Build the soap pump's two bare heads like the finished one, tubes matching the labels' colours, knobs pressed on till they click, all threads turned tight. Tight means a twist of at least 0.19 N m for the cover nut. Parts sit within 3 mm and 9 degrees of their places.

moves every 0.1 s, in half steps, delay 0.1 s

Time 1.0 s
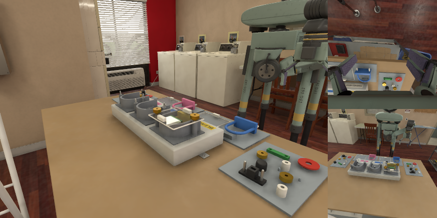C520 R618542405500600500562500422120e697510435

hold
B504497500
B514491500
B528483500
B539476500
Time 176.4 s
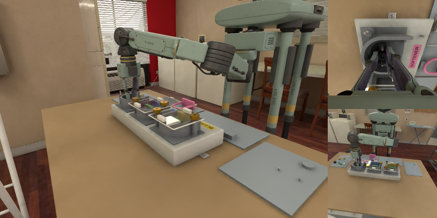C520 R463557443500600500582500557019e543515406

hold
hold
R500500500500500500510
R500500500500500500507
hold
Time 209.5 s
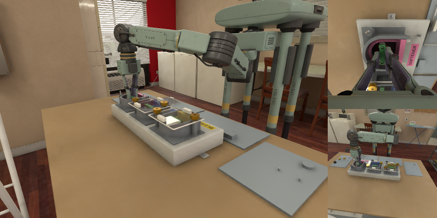C520 R463553443500600500582500557013e545508407

R500500500500500500507
hold
hold
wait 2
R500476500
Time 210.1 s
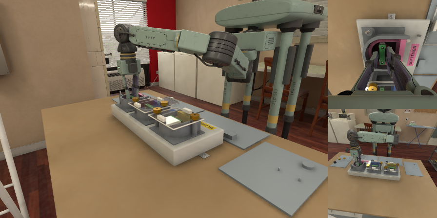C520 R463553443500600500582500557021e545508407

R505452505
R519442525
R533452543500500500540
R543472558500500500540
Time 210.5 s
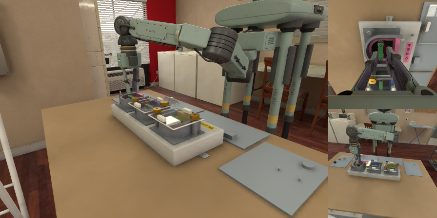C520 R466544447500600500582500557021e546503409

R552492566500500498540
R553500571500500498540
R553500571500500498540
R555504571502500500540
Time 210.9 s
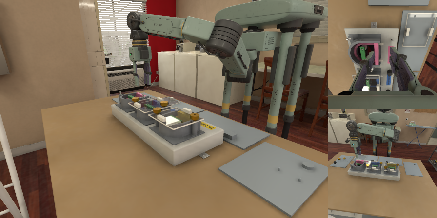C520 R478542463500600500582500557052e548499409

R553510571502500500540
R550522566500500498540
R546536563500500498540e480524499
R542552556502500499540e471548493
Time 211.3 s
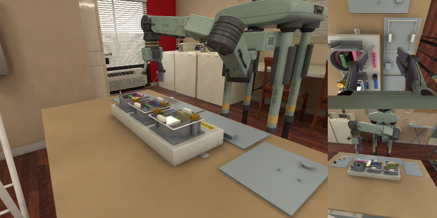C520 R489546478500600499582501557088e547500410

R536562548502502499532e477542494
R531570541e482528500
R526570535
R520560528
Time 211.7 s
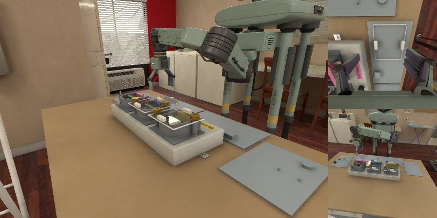C520 R496559486500600500583500556118e543507409

R516546520
R508524510
hold
hold
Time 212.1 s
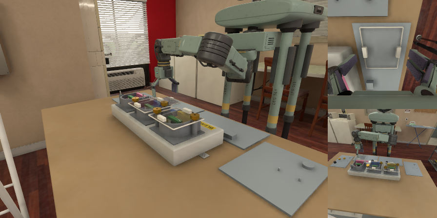C520 R498567489500600500583500556120e541509410

hold
R498518500
R497536497
R499538498
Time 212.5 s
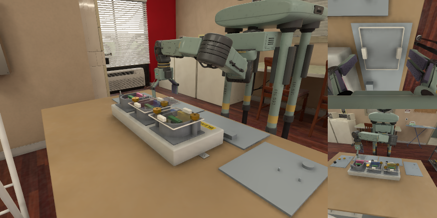C520 R498571489500600500583499556120e541510409

R500530500500498502500
R500516500
R500504500500500500500
R500500500
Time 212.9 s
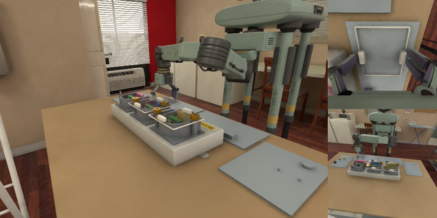C520 R498575489500600500582500557120e540512409

R500500500500500500480
hold
hold
hold
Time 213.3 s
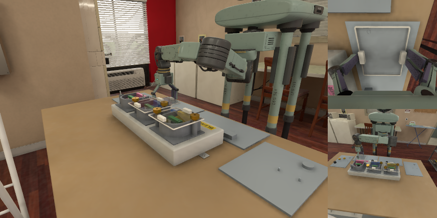C520 R498575489500600500582500557108e540512409

hold
hold
hold
hold
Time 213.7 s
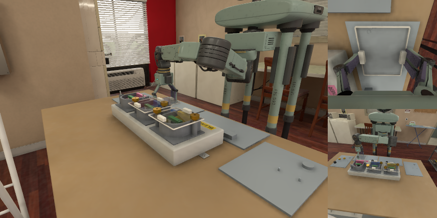C520 R498575489500600500582500557108e540512409

R500500500500500500490
hold
hold
hold
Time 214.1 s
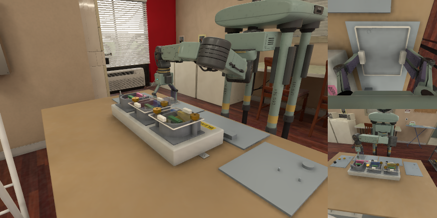C520 R498575489500600500582500557107e540512409

hold
R500476500
R498446500
R497418497
R492404490
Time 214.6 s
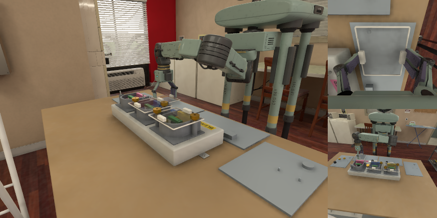C520 R498567489500600500582500557107e542507410

R479406470
R461412449
R449434432
R441454422
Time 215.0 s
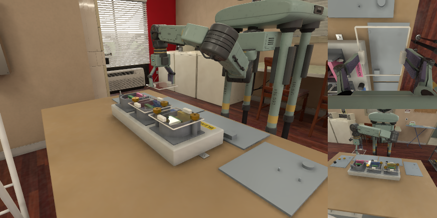C520 R490546479500600501582500557107e546502409

R436474416
R434484409
R432492409
R432494409
